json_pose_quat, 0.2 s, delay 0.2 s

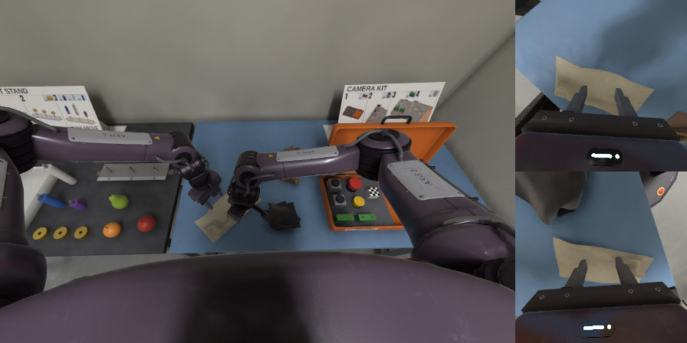R 358 49 66, 9 14 -99, -85 52 -1, 53. L 408 146 66, -10 -14 -99, 85 -53 -1, 52. Base. Head -3 58. Camera 125 -2 725, 52 -3 -85, -5 -100 0
{"right": {"position": [0.358, 0.049, 0.066], "rotation": [0.074, -0.489, 0.868, 0.037], "gripper": 0.053}, "left": {"position": [0.408, 0.146, 0.066], "rotation": [0.038, 0.871, 0.483, -0.076], "gripper": 0.052}, "base": [0.000, 0.000, 0.000], "head": [-0.049, 1.019]}

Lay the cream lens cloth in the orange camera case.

{"right": {"position": [0.354, 0.066, 0.052], "rotation": [0.097, -0.388, 0.916, 0.037]}, "left": {"position": [0.416, 0.132, 0.051], "rotation": [0.037, 0.918, 0.384, -0.091]}, "head": [-0.049, 1.018]}
